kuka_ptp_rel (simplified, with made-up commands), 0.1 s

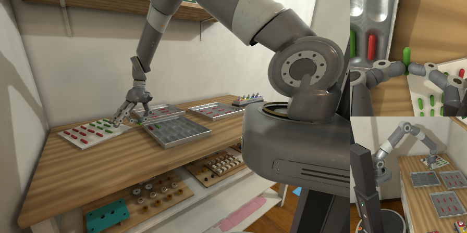R joints 12 43 -12 92 11 55 -116, 646 -166 50, 9 16 -98, 43 88 18, 4, tips 0 -18 158, 30 117 163, 0 9 161, -30 119 162. Torso joints 763. Base. Camera 177 454 332, 37 -87 -32, -92 -38 -3

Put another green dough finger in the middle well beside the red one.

PTP_REL {A1 1.23, A2 -2.57, A3 0.41, A4 5.52, A5 2.81, A6 -3.73, A7 0.56}
GRIP(0.0)
SET_ring({ring_x 0.0, ring_y 3.5, ring_z -3.3})
